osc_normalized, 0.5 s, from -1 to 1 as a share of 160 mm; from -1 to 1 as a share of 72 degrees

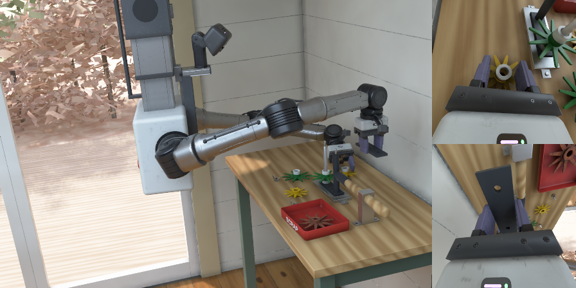R 678 -233 234, 0 0 -100, -98 -18 0, 39. L 685 76 38, 0 -88 -47, -100 -1 0, 48. Base. Camera 112 -1828 868, 4 94 -33, 99 -7 -10

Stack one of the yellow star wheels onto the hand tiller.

[0.000, 0.000, 0.000, 0.000, 0.000, 0.000, 0.38, -0.002, -0.001, -0.001, 0.001, 0.002, 0.000, 0.98, 0.000, 0.000, 0.000]
